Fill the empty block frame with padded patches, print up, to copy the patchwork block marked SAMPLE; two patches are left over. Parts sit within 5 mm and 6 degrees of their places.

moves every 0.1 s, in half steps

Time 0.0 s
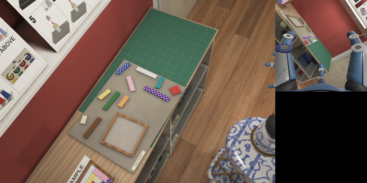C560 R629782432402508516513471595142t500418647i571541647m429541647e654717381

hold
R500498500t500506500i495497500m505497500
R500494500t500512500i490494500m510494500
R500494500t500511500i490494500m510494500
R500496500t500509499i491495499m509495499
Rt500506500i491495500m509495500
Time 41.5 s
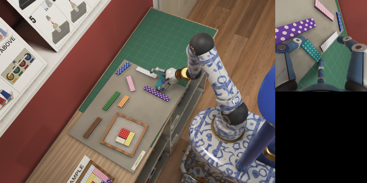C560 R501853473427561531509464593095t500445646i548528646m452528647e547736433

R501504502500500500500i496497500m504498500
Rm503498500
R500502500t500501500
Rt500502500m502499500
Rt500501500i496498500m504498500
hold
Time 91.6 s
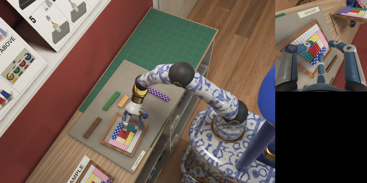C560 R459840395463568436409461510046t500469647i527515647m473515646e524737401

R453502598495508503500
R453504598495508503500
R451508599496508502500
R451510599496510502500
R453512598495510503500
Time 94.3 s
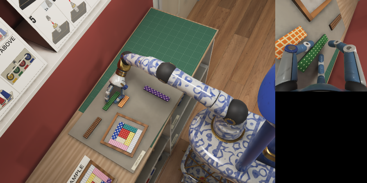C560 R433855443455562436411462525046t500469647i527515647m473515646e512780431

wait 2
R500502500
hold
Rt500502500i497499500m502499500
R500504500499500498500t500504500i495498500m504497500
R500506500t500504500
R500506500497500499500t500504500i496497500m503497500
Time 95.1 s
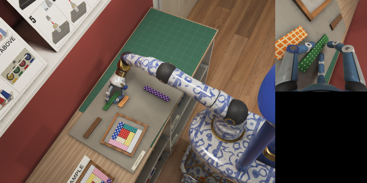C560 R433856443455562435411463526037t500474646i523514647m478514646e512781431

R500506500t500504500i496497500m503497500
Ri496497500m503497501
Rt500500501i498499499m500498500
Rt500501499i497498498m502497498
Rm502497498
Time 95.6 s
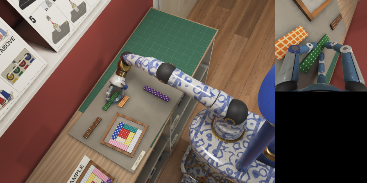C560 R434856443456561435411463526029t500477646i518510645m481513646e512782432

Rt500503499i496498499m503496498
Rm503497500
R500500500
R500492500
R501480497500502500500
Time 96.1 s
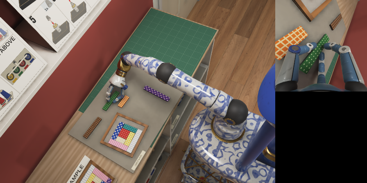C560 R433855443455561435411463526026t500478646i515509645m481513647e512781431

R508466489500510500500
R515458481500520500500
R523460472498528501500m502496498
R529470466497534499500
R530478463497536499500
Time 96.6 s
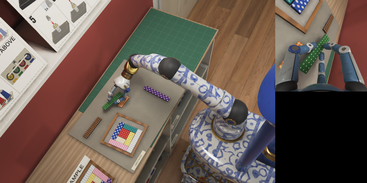C560 R438847437441560446420463547026t500477646i515509645m481513646e516760424

R532484462497536499500
R532488462497538499500
R533492464497538499500
R532492462497536499500
R530494463497536499500
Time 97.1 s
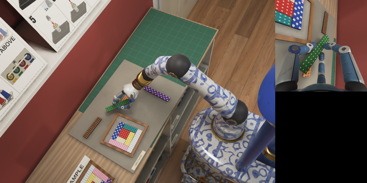C560 R445844429426558465438464570026t500477646i515509645m481513646e523742414

R529496462498536501500
R530498463498538501500
R530500463498538501500
R530500463498538501500
R528502464498538501500
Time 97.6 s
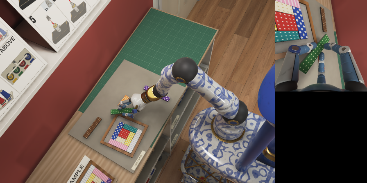C560 R453843419418556493469465589026t500477646i515509645m481513646e528734403

R528502464499538503500
R528504464499538503500
R529506466499540503500
R528508467501538502500e493504424
R524512469502536504500
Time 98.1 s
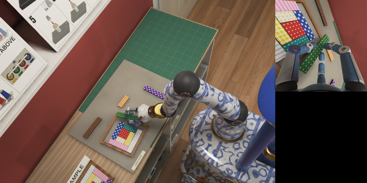C560 R461845411419555520500466594026t500477646i515509645m481513646e528732387

R521514471502532504500
R517516477501528502500
R510516485501518502500
R505516493501510502500
R503512496
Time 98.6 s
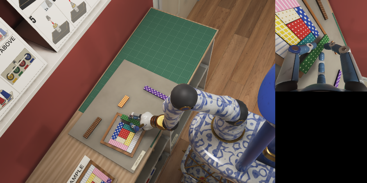C560 R465849407423554534517466593026t500477646i515509645m481513646e525735375

hold
hold
hold
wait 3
R496500500496500505500
R493504499495500507500
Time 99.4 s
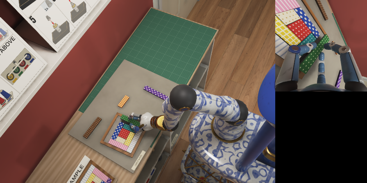C560 R464850406422552533518468593026t500477646i515509645m481513646e524736375

R493508499497500506500
R496508500
R499506498
R499504498
R499504498
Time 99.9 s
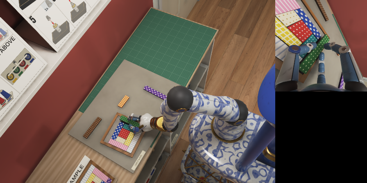C560 R463852406421551533519469593026t500477646i515509645m481513646e522739375

R502506499
R504506498
R506506499
hold
Rm502495499
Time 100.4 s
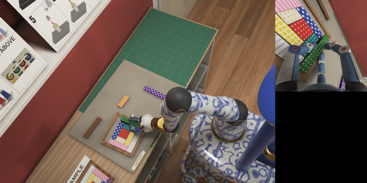C560 R464853406421551533519469593026t500477646i515509645m481513646e520740375

hold
hold
hold
hold
hold
R502500499502498499500
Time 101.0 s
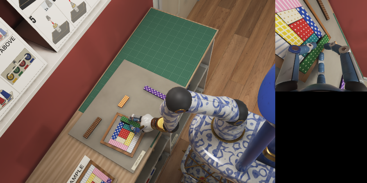C560 R464853406421551533519469593026t500477646i515509645m480512646e520740375

hold
R502500499504500498500
R500498500504500498500
Rm503497498
hold
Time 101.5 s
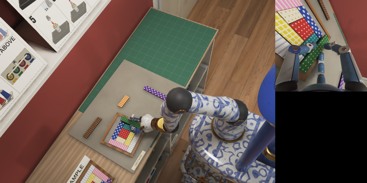C560 R464853406421551533517467593026t500477646i515509645m480512646e521740374

hold
hold
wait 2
Rt500501500m501498500
R500498500t500499500m501500500
R500496500i501501500m499500500
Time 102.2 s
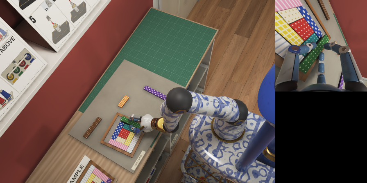C560 R464853405421551533517467593027t500476646i515509645m480513646e521740374

R500494500t500498500i502501500m499501500
R500488500t500498500i503502500m497501500
R500482500t500497500i503502500m497501500
R500474500t500495500i509505501m495502500
R500472500i509505501
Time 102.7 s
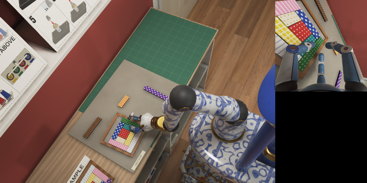C560 R464848405421551533518467593038t500472646i521512645m476514646e524737375

R502474499t500497500m496502500
R502480499t500498500i504502501
R500488500
hold
hold
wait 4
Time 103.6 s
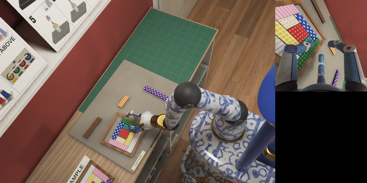C560 R464845405421551533517467593046t500469646i526515646m473516646e528733375

R501490502
R503482510499500498500
R513478529499502494500
R524480553499504489500
R534486575498506483500
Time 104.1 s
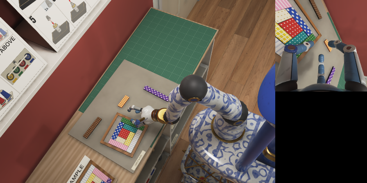C560 R467841411423555534517466593046t500469646i526515646m473516646e533728380

R541494589497506481500
R547500595497506481500
R552504592497506481500
R559508589495506482500e526488545
R563510584495506482500
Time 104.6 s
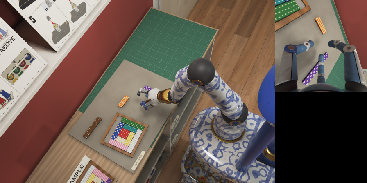C560 R480841435435567536517466593046t500469646i526515646m473516646e541723393

R569514577495506482500
R571516568494506485500
R565520549496504488500
R556520529497504490500
R538518511
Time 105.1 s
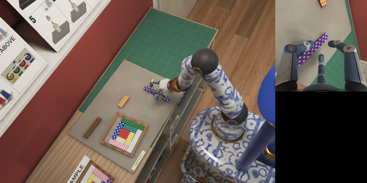C560 R498847451446576536517468593046t500469646i526515646m473516646e545722404

R522514502498502496500
R509508500
hold
hold
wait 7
R493504504
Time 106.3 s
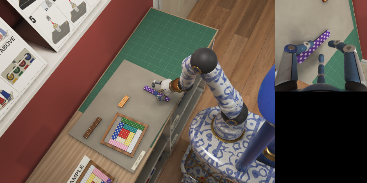C560 R500848451447577536517468593046t500469646i526515646m473516646e545723405

R486508508
R483520511498502501500
R485528510
R489526506
R496518502
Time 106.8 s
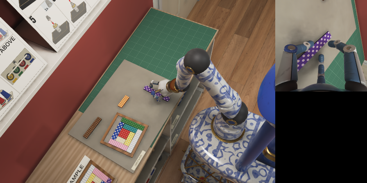C560 R497853453447577536518469593046t500469646i526515646m473516646e539727408

R500512500
R500508500
R500504500
R500502500
hold
hold
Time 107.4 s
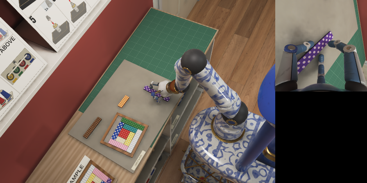C560 R496855453447577536517469593046t500469646i526515646m473516646e537729409

R501502502497500504500t500502500i498499500m502499500
R501504502496500505500t500507500i496498500m506496500
R501506502t500509500m508495500
Rt500504500i496498500m503497500
Rt500503500i496498500m503497500
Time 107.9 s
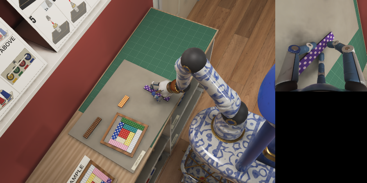C560 R496856453445576534518471594033t500477646i523513646m480513646e537730411

R500502500t500498500i496498500m498500500
Rt500501500i498499499m502498499
Rt500502500i498498499m503497499
hold
Ri499499499
R498500501t500503499i498499499m503496499
R498492501
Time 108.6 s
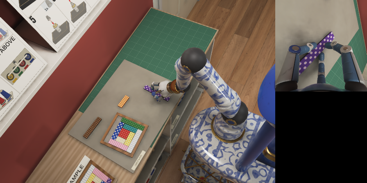C560 R496856453445576534518471594028t500478646i518510645m481513646e537730411

R495480498500498500500
R485468490500490500500
R473462480497480499500
R464466472497470499500e534478491
R460472465497464499500e526486497
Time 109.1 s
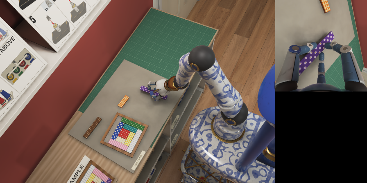C560 R491849449442577526506472596028t500478646i517510645m481513646e544724409

R456480460497462499500e520492507
R454484461497462499500
R454488461497462499500
R453490459497462499500
R453492459496460500500
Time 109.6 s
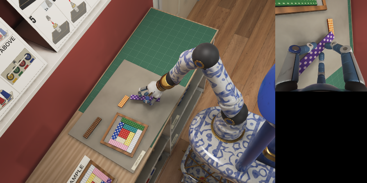C560 R479845438438578505473473593028t500478646i517510645m481513646e547724411

R451492460496460500500
R454494461497462499500
R453496459497462499500
R453496459496462497500
R452496462496460497500
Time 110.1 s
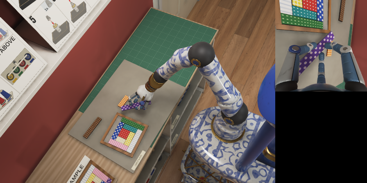C560 R467843427442579482443476578028t500478646i517510645m481513646e543727414

R454498461499462498500
R454500461499462498500
R453500459499462498500
R452500462499462498500
R452502462499462498500
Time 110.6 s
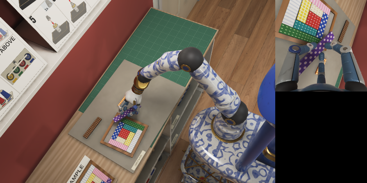C560 R455843416453580463419478554027t500478646i517510645m481513646e533733414

R451502460499462498500
R451504460499462498500
R452506462499462498500
R454510461500464500500
R455512463500466500500
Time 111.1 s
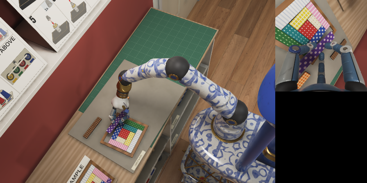C560 R443845405471581449405480523027t500478646i517510645m481513646e521744411

R460514467500470500500
R468516474500476500500
R480516484500484500500
R490514490500492500500
R495508496
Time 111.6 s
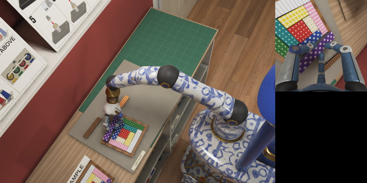C560 R436849399482582445402481504028t500478646i517510645m481513646e513755410

R499502498498500501500
hold
hold
hold
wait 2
R502502504500502500500
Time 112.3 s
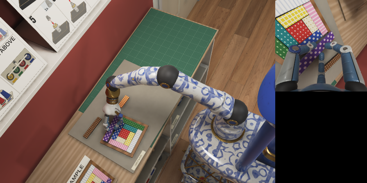C560 R436849399482581445402481504028t500478646i517510645m481513646e513755410

R504506507
R504510507500502500500
R501510502
R502508499
R504504498
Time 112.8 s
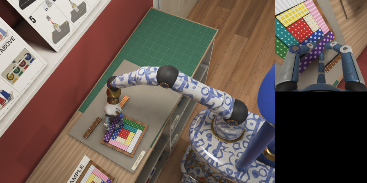C560 R437852400481581445402481506028t500478646i517510645m481513646e513756411

R504504498
R501506497
R498506496
R497504495
R498502496
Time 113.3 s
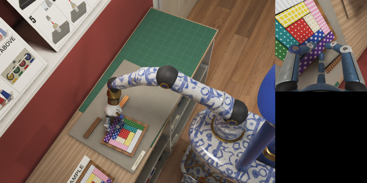C560 R437853399481581445402481506027t500478646i517510645m481513646e512756410

hold
hold
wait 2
Rm502495499
hold
hold
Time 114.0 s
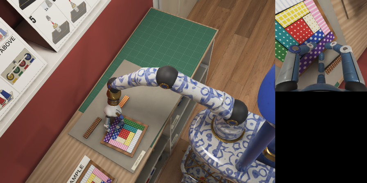C560 R437853399481581445402481506028t500478646i517510645m481512646e512756410

Rt500501499m501498499
R500498500t500501500m501500500
R500496500t500499500i501501500m500501500
R500492500t500498500i502501500m499501500
R500488500t500497500i503502500m498501500
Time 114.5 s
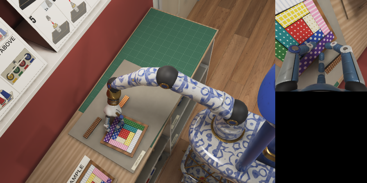C560 R437852399481581445402481506030t500476646i518510645m480513647e512756410

R500482500t500497500i503502500m497501500
R500476500t500494500i506504501m494503500
R501472502i506503501m495502500
R501474502i505503501
R500480500i504502501m498500500
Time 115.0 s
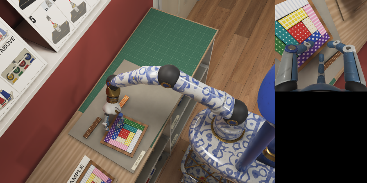C560 R437846399481581445402481506043t500470646i525514646m474516647e514753409

R500488500
hold
hold
hold
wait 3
R500490500t500494500i505503500m495503499
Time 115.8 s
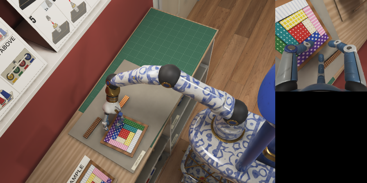C560 R437845399481581445402481506046t500469646i527516646m473515647e514752409

R501476502t500488500i510506500m490506499
R504454507t500484500i514508500m486508500e515478503
R506438515t500484500i515508500m485509500e521472505
R511424533e524470507
R515420544e526472511
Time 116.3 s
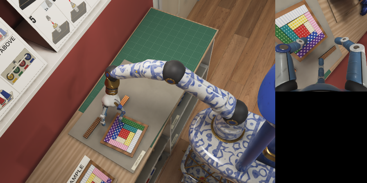C560 R438830404481581445402481506086t500449646i544525647m456526646e518746410

R518430550
R516448546i501501500
R512470535
R508482523
R503492510
